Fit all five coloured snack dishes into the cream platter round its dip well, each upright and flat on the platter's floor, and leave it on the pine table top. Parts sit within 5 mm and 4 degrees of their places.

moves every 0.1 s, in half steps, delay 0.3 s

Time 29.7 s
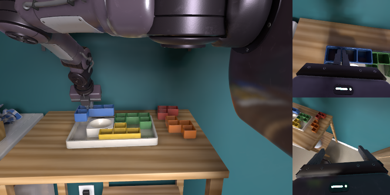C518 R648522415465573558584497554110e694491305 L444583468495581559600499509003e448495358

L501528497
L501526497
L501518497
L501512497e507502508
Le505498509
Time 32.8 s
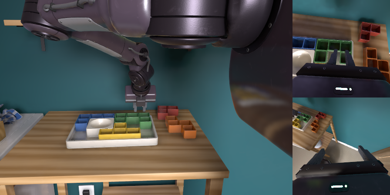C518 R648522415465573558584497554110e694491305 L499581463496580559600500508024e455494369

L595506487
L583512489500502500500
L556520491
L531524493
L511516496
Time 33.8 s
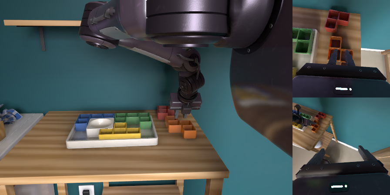C518 R648522415465573558584497554110e694491305 L536586459496580559600500506024e475500387

L497498499
L496498499
hold
hold
hold
L499514498
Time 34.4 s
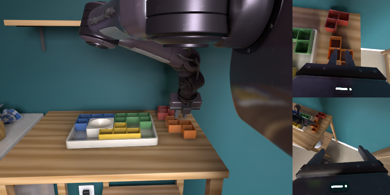C518 R648522415465573558584497554110e694491305 L536586459496581559600500506024e475500387

L499528498498500501500e511506507
L499532496
L499528498500500500476
L497524497
L499514498
L499506498
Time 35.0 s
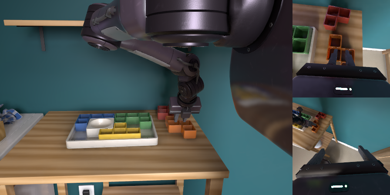C518 R648522415465573558584497554110e694491305 L536591459496581558600500506024e477501387

hold
hold
hold
hold
L497476499
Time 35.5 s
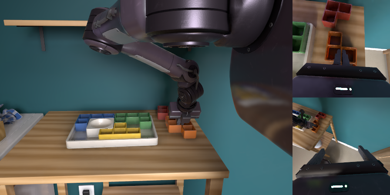C518 R648522415465573558584497554110e694491305 L536595459496581558600500506004e478503388

L494452496
L473436490
L445436483
L420450478500498500500
L405472472
L401488472502498499500e431482438
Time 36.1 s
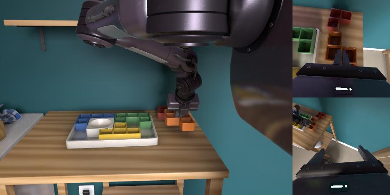C518 R649522415465573558584497554110e694491305 L532585458496581558600501506003e474499386

L404494475
L420496478500498500500
L436498480
L450500486500498500500
L462502490
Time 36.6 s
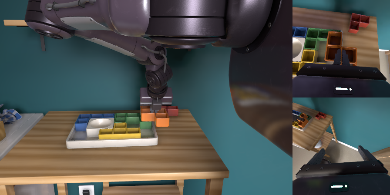C518 R648522415465573558584497554110e694491305 L507580451495581559600500508003e455493370

L476508494
L487512494
L494508496
hold
hold
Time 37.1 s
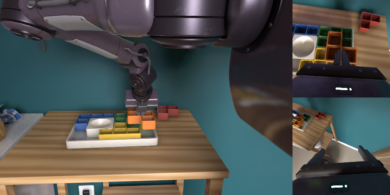C518 R648522415465573558584497554110e694491305 L496582448495581558600500509003e449493360

hold
L499504498500498500500
L501512497
L501520497
L501526497
L501530496
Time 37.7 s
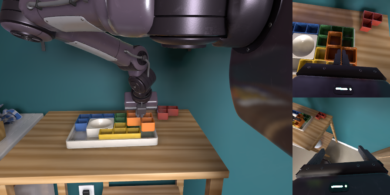C518 R648522415465573558584497554110e694491305 L496584448494581558600500510003e449494360

L499528496
L499522498
L499514498
hold
hold
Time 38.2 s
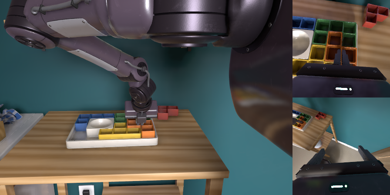C518 R648522415465573558584497554110e694491305 L496592448494581558600500510003e450497362

hold
hold
L499500498501500502521
Le505494509
L499500498500500500500
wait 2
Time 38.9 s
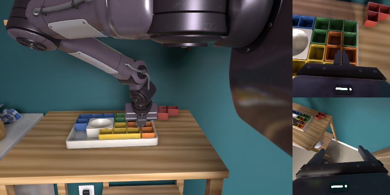C518 R648522415465573558584497554110e694491305 L496593448494581558600501510003e450498362

hold
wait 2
L499486498
L499466498
L508454512
L524452536502502499500
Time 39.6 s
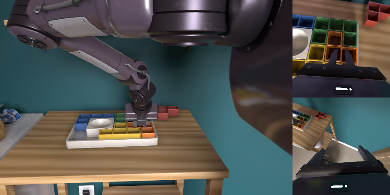C518 R648522415465573558584497554110e694490305 L496593448494581558600501510024e451497363

L537460561503506501500
L545478577503506501500
L551490584502506499500
L550496582502506499500
L550496582504506501500e566506559
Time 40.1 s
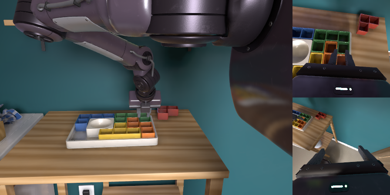C518 R648522415465573558584497554110e694490305 L501582456495580559600501507024e453494367

L550498582504506501500e571504557
L551496584503506501500
L549498582502506499500
L547504577504506499500
L540510571504506501500
